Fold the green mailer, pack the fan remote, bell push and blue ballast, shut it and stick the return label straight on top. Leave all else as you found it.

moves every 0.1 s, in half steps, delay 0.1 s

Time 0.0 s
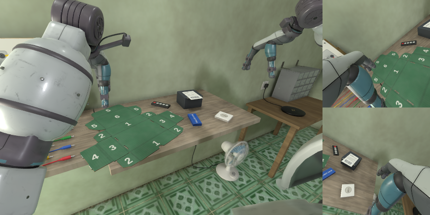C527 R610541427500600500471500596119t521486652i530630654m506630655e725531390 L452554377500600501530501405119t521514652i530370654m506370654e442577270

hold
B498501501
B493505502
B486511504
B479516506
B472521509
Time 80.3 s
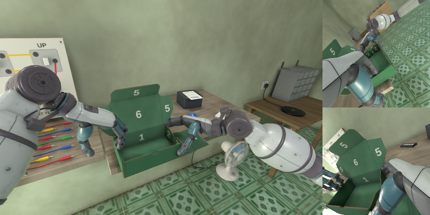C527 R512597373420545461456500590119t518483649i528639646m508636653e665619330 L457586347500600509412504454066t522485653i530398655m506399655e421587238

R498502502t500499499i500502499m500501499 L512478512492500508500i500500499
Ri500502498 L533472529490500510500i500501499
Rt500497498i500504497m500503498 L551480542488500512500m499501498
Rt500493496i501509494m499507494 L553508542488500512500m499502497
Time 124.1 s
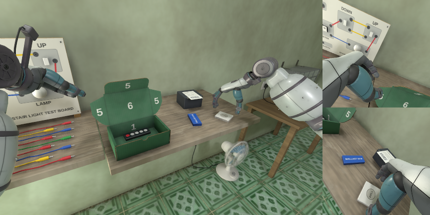C527 R587592432502600500425501566093t521502653i530614655m506615654e673595346 L428551374554561557577490437034t521469653i530415655m506415654e423605253

R498516500
R500528500
R500538500
R500542500
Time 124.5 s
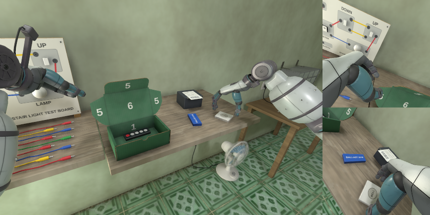C527 R587596432502600500425501566093t521501653i530614655m506615654e673597345 L428551374554561557577490437034t521469653i530415655m506415654e423605253

R500540498
R500530500
R500520500
R500512500
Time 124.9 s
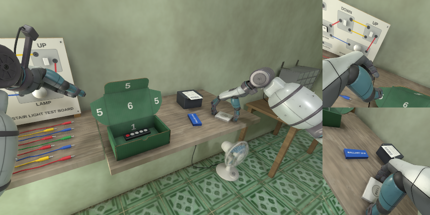C527 R587602432501600501425500566093t521501653i530614655m506614654e675600343 L428550374554561557577490437034t521469653i530415655m506415654e423605253

hold
R500510500498498498500
hold
hold
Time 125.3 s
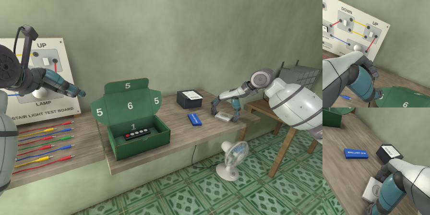C527 R587603432501600502424499565093t521501653i529615655m505615654e675600342 L428550374554561557577491437034t521469653i530415655m506415654e423605253

R500508500t500501500i501498500m501498501
Rt500505500i500495500m500494501
R500506500
R500506500t500505500i500494500
Rt500504500i500495500m501495500
Rt500504500i500495500m501495500
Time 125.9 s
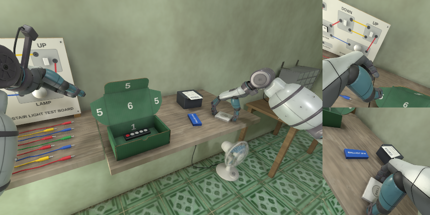C527 R587602432501600502424499565085t521506653i530610654m505613654e675600342 L428551374554561557577490437034t521469653i530415655m506415654e423605253

R502506500t500504500i500494500m500495500
Rt500504500m500495500
Rt500504500i500494500m500495500
Rt500504500i500494500m500495500
